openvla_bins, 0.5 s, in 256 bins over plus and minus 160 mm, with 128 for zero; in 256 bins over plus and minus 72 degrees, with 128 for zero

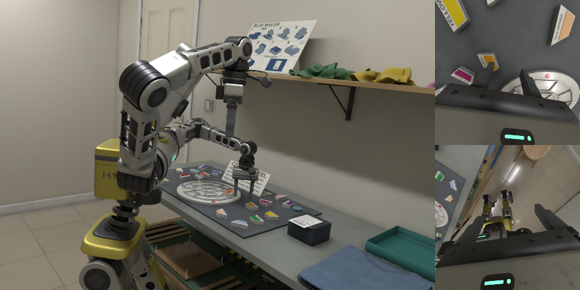R 32 -43 941, -9 97 20, -3 20 -98, 110. L 113 219 1561, -9 97 21, -100 -9 -1, 56. Base. Camera 598, 9 -97 -20

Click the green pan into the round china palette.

128 128 128 128 128 128 255 162 157 46 131 96 121 129 128 128 128
